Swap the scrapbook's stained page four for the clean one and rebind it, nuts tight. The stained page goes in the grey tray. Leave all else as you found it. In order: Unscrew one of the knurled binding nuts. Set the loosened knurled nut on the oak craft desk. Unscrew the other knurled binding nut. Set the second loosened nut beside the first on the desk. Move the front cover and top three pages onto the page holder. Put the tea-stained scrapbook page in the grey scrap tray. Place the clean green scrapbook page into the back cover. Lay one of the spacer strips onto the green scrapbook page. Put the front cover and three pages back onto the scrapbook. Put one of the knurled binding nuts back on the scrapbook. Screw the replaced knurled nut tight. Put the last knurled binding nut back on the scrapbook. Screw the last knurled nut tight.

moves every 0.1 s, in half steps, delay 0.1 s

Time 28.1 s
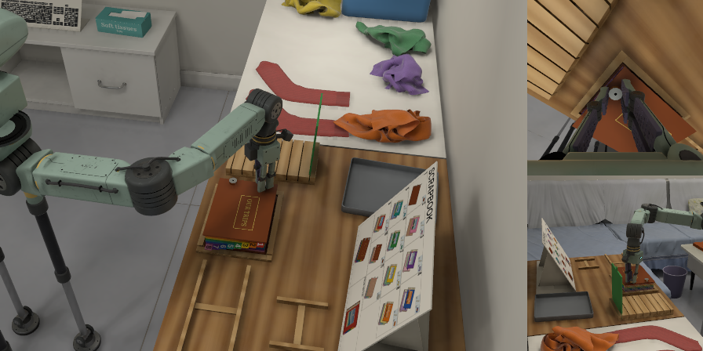C543 R504780548500600500568500427019e446721479

R502502499502386499500
R502502499502384499500
R502502499500384500500
R502502499500384500500
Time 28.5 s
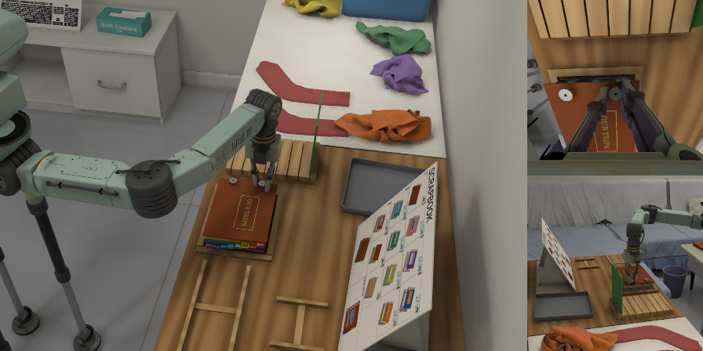C543 R504780548500600500600500502019e446722479

R502502499500388500500
R502502499500384500500
R503502501500386500500e504516503
R503502501500384500500
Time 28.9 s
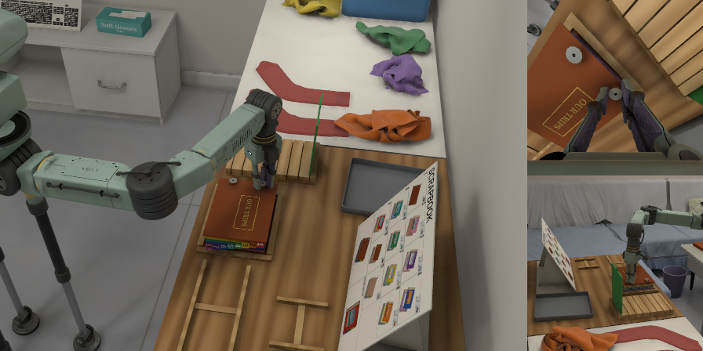C543 R504780548500600500566500575019e447724479

R503502501500384500500
R501502502500386500500
R500502500500386500500
R500502500500388500500
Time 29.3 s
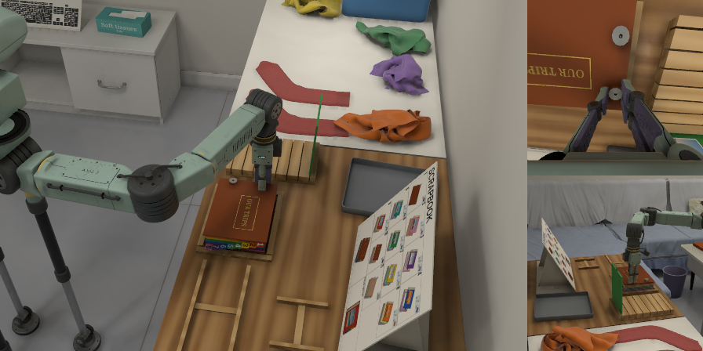C543 R505780548500600500489500599019e447725479

R500502500500392500500
R500502500500432500500
R500502500500472500500
hold
